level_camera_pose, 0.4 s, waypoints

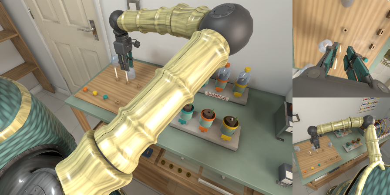R -128 484 742, 1 100 0, -47 1 -88, 27. Camera 627, -3 70 71, 100 5 0
R468621436501600500453501412027

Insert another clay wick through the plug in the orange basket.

R468623435
